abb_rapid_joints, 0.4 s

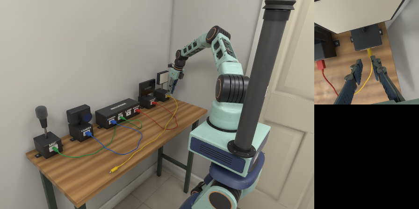R joints 56 61 30 66 -23 48 -30, 582 -405 90, 24 1 -97, 3 -100 0, 27. Torso joints 388. Base. Camera -203 752 622, 56 -72 -42, -77 -63 4
MoveAbsJ [55.5,61.3,30.1,65.8,-22.6,48.0,-30.2], vmax, fine, tool0;
g_MoveTo 26.6;
Set_torso [388.3];
Set_base [0.0,0.0,0.0];

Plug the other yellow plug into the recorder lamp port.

MoveAbsJ [57.5,50.3,33.2,89.0,-23.4,39.0,-33.6], vmax, fine, tool0;
